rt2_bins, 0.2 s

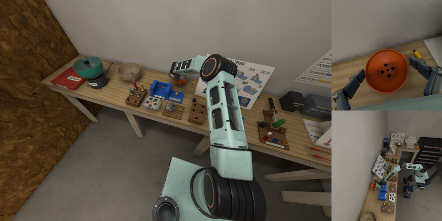R 770 287 41, 65 -1 -76, -1 -100 0, 138. Base. Camera -12 158 677, 54 18 -82, 32 -95 0

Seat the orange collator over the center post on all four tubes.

0 128 128 128 128 128 128 48 128 128 128
